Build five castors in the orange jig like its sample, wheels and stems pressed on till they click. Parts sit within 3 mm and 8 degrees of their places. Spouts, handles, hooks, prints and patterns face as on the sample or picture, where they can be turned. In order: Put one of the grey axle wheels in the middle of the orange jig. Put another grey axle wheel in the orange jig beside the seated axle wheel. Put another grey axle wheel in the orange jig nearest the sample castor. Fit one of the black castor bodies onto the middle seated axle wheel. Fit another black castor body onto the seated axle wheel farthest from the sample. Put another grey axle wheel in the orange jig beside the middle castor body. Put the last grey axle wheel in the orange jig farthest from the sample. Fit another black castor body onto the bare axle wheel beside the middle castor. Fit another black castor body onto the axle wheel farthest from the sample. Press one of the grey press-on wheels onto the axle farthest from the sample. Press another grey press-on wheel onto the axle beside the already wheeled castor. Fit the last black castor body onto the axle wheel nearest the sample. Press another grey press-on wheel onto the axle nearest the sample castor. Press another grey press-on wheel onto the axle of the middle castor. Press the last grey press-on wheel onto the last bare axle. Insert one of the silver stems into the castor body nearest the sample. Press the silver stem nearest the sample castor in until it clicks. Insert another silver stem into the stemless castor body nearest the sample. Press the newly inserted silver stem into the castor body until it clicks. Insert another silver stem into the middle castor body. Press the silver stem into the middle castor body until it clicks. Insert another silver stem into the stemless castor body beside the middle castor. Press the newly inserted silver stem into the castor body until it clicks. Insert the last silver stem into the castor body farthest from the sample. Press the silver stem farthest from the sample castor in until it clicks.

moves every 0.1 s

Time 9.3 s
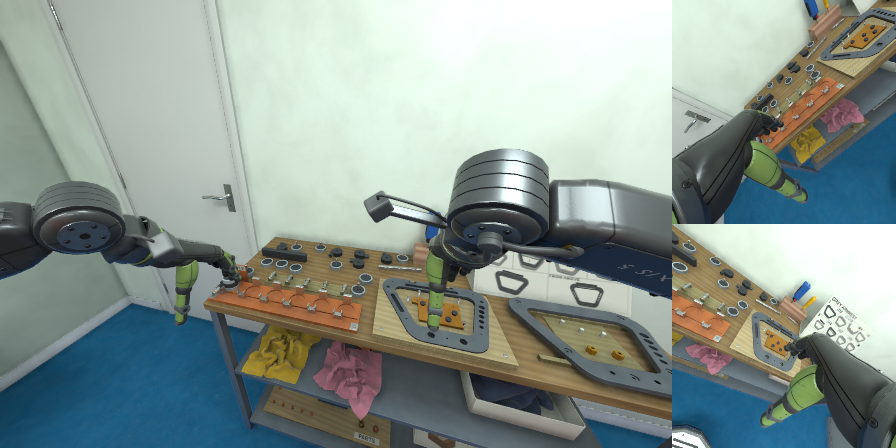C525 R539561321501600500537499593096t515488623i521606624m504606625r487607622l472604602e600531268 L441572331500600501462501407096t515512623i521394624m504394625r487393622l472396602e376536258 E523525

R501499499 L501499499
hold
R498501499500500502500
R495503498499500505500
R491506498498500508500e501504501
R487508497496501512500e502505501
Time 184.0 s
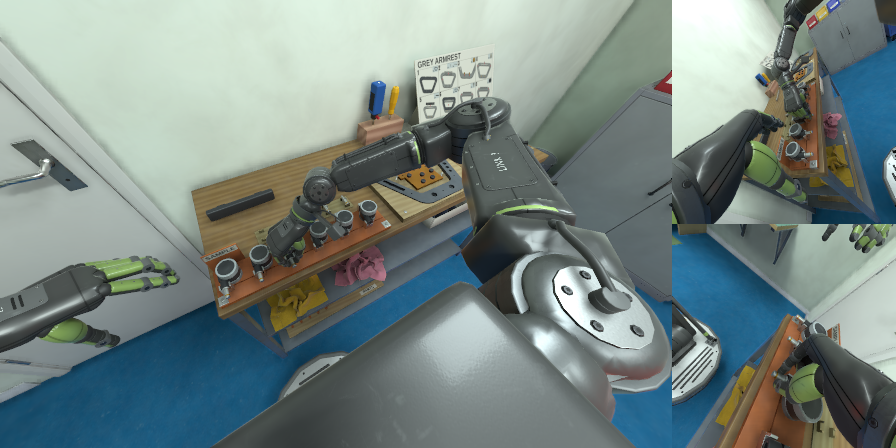C552 R470625321500600500413500451001t515535624i516556626m506545563r490543556l478542551e560550342 L423587279519595524440531426096t515512623i521394624m504394625r487393622l472396602e377554179 E470552

Rt500497500i500503500r500499500l500499500
Rt500496500i499504500
hold
Rt500499500i499504500m500500502r500500501l501500501
Ri500502500r500498503l501498503
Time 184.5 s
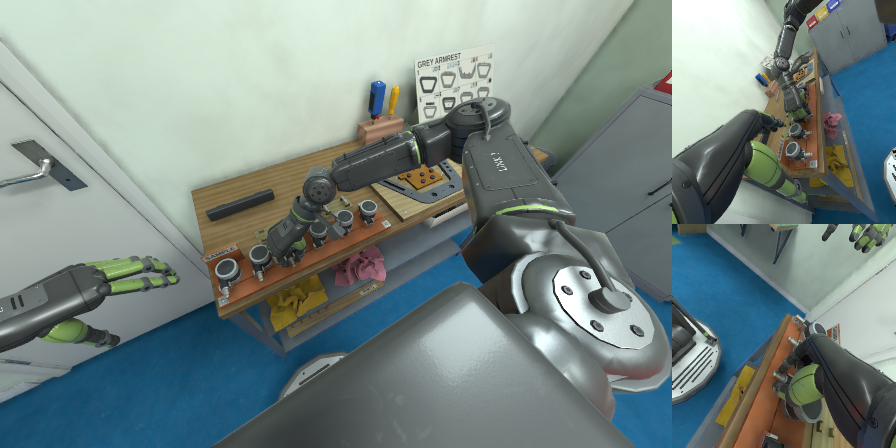C552 R470625321500600500413500451008t515531624i515561626m506545564r490541557l478541552e560550342 L423587279519595524440531426096t515512623i521394624m504394625r487393622l472396602e377554179 E470552

R502500498m500499507r500499506l501499505
R505499493m500497506r500499504
R509499487m500499507r500500503l500500502
R511498488m500500505r500500502l500500502
R512499493r500500502e509497499
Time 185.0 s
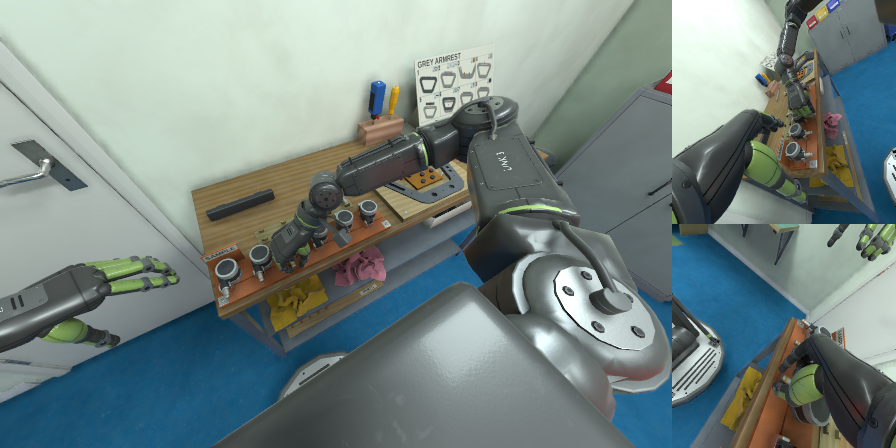C552 R474625317500600500413500451007t515531624i516562626m506543573r490540563l478539557e563550341 L423587279520595524440531426096t515512623i521394624m504394625r487393622l472396602e377554179 E470552

R511499499m500500502r500500502e510498498
R508499504m500500501r500500502l500500502e508500499
R502500508r500500502e503501500
R497500510r500500502e498501501
R494499511l501500501e496503501
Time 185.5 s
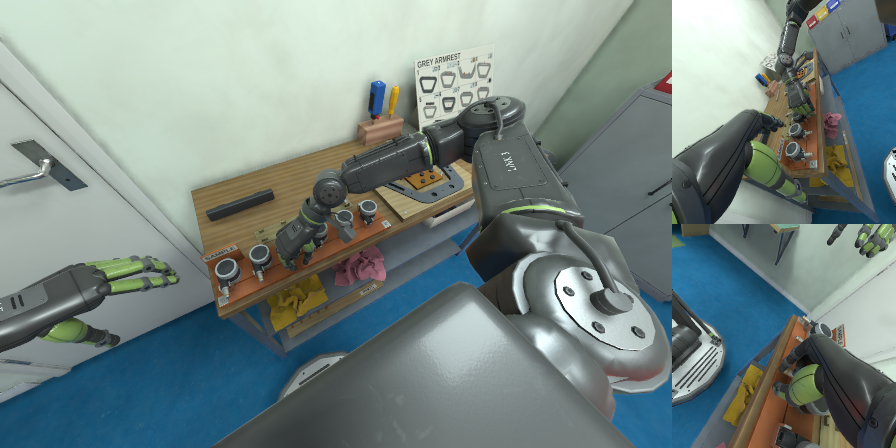C552 R475625320501600499413500451007t515531624i516562626m506543574r490540566l478539559e565550341 L423587279519595524440531426096t515512623i521394624m504394625r487393622l472396602e377554180 E470552

R493499513i499500499e497503501
R493500515501501501500e496499502
R493500517e495498501
Ri497501500e499501500
hold
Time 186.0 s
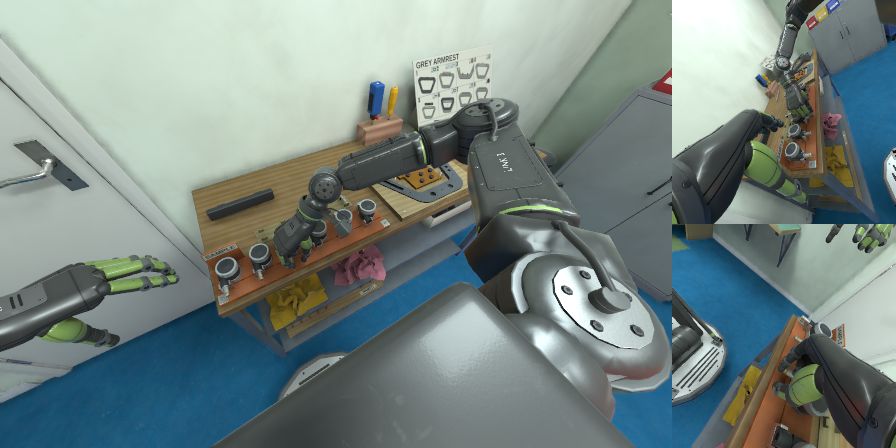C552 R474625322501600498414500449006t515531624i518562625m506543574r490540566l479539560e562551343 L423587279519595524440531427096t515512623i521394624m504394625r487393622l472396602e376555181 E470552

Ri496501500
hold
R495499514i495501500
R500499504
R505498495i495501500
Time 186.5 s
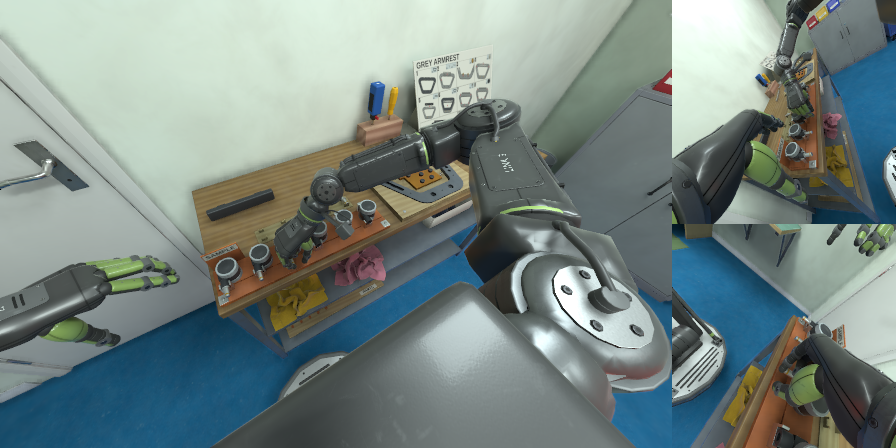C552 R475625320501600500413500450007t515531624i515562625m506543574r490540566l479539560e564551342 L423587279519595524440531426096t515512623i521394624m504394625r487393622l472396602e376555181 E470552

R506497493
R505495494
R503485496i498499500e504490499
R502476500i500499500e505488498
R501470515e507488497 Le500500500
